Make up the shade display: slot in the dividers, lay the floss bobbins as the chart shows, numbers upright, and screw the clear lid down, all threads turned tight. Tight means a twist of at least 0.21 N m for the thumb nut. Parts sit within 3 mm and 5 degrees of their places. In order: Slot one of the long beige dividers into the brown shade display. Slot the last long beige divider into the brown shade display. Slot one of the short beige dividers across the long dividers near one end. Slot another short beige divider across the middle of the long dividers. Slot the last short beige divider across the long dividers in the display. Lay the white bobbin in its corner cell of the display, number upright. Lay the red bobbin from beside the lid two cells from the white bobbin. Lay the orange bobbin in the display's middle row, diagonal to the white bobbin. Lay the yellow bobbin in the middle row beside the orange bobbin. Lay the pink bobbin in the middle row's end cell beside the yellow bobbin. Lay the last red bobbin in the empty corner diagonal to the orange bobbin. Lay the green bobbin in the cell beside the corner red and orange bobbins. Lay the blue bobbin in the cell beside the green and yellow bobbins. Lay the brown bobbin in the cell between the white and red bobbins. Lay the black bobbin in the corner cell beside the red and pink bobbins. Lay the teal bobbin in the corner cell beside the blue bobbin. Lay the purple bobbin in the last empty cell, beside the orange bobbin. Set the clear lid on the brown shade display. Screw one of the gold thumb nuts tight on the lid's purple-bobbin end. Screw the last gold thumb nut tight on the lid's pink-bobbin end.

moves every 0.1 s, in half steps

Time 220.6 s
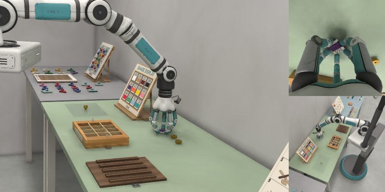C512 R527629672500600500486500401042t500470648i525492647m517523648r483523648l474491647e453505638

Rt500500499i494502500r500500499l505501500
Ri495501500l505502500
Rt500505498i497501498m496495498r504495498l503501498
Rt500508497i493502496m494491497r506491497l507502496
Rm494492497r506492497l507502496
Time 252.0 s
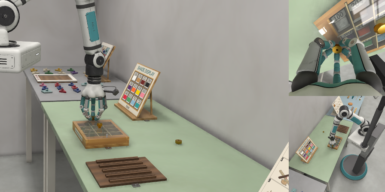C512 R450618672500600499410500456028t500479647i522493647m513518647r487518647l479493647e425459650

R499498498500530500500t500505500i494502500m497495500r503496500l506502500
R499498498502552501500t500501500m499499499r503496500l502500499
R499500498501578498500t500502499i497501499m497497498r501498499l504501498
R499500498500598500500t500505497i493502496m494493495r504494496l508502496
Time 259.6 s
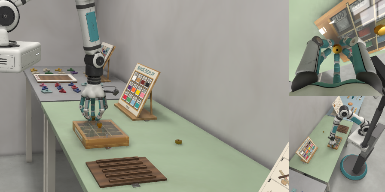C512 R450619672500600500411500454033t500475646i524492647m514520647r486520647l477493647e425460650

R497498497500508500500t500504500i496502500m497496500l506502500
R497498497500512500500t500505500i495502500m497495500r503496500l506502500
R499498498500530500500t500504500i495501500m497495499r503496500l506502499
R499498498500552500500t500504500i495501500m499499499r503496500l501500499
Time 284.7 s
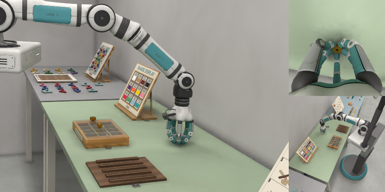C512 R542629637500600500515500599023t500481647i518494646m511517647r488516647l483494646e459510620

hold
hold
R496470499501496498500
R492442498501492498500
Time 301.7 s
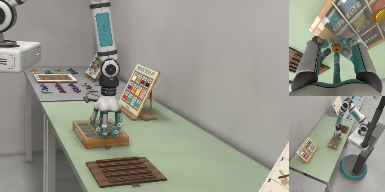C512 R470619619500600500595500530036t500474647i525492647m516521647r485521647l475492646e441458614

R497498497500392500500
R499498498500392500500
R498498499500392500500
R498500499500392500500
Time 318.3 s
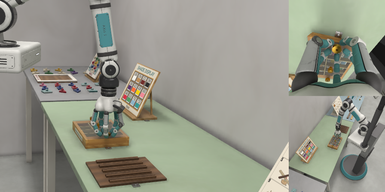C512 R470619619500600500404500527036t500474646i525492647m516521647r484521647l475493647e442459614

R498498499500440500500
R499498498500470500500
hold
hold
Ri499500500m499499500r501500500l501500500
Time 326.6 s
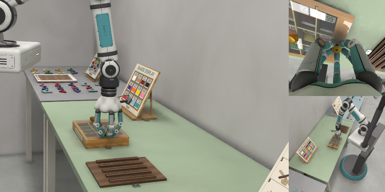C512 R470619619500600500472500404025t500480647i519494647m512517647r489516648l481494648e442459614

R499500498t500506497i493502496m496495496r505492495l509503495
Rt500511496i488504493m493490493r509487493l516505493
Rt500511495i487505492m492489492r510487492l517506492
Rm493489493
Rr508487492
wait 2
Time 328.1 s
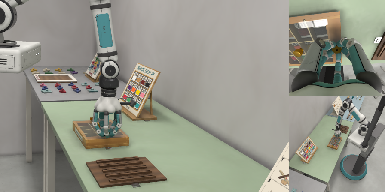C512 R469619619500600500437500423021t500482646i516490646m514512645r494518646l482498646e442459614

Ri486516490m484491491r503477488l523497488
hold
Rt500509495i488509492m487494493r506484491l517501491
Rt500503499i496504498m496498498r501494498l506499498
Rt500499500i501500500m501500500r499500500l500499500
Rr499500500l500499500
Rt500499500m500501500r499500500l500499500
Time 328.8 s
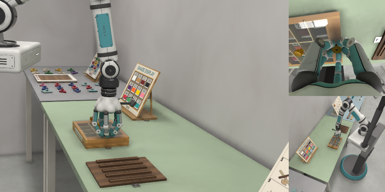C512 R470619619500600500436500423025t500480646i517489646m515513646r493519646l480498647e442459614

R498498499500502500500i501501499l500499499
Rt500497499i503500499m501503499r498502499l498498499
Rt500494500i507500500m503507500r493505500l493495499
Ri508501501m502508501r491504500l493494500
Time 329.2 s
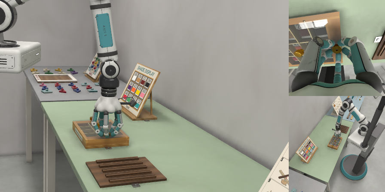C512 R470619619500600500436500423033t500475646i521489645m517517645r489522646l477495646e442459614

Ri505502501m500506501r493502500l496496500
R499496498r497499501
R499478498r499499500l500499500
R499456498i501501500
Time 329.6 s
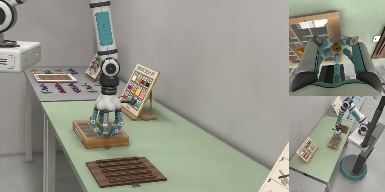C512 R470616619499600500436500423038t500473646i525491646m516521646r484522647l474492646e441457614

R497430497
R497414497
R499422498
R498444499500500500500
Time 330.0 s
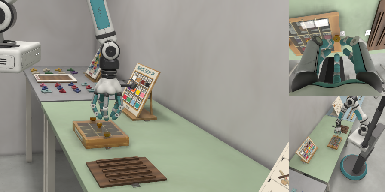C512 R469600619500600500436500423038t500473646i526492646m516521646r485522646l474492646e430446612

R500470500
hold
R499498498
hold
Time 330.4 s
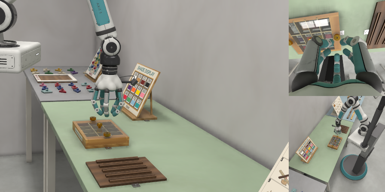C512 R470598619500600500436500423038t500473646i526492646m516521646r485522646l474492646e427443612

hold
hold
hold
hold
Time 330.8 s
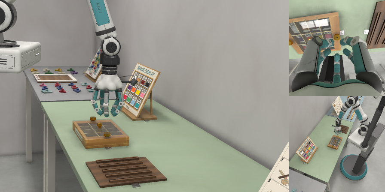C512 R470598619500600500436500423038t500473646i526492646m516521646r485522646l474492646e427443612

hold
hold
hold
hold
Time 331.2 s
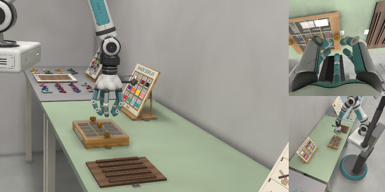C512 R470598619500600500436500423038t500473646i526492646m516521646r485522646l474492646e427443612

done
